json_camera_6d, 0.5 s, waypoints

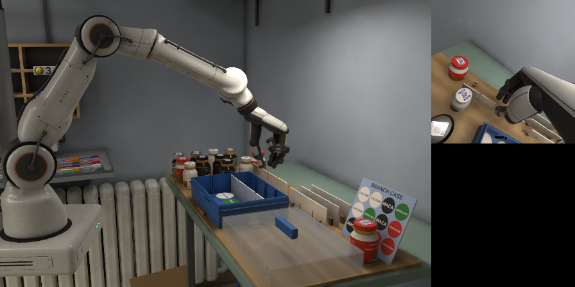R 170 60 1352, 0 98 20, 95 -7 31, 16, tips 21 48 177, 34 84 179, 9 85 178, -14 57 93, -30 55 85. Base. Camera 446, -1 -98 -21
{"arm": {"position": [0.170, 0.060, 1.352], "rotation": [-0.314, -0.189, 0.930, 0.949, -0.066, 0.307], "gripper": 0.016, "thumb": [0.021, 0.048, 0.177], "index": [0.034, 0.084, 0.179], "middle": [0.009, 0.085, 0.178], "ring": [-0.014, 0.057, 0.093], "little": [-0.030, 0.055, 0.085]}, "base": [0.000, 0.000, 0.000]}

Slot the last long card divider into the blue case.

{"arm": {"position": [0.175, 0.059, 1.360], "rotation": [-0.321, -0.193, 0.927, 0.947, -0.075, 0.312], "gripper": 0.016, "thumb": [0.021, 0.048, 0.177], "index": [0.034, 0.084, 0.179], "middle": [0.009, 0.085, 0.178], "ring": [-0.014, 0.057, 0.093], "little": [-0.030, 0.056, 0.085]}, "base": [0.000, 0.000, 0.000]}
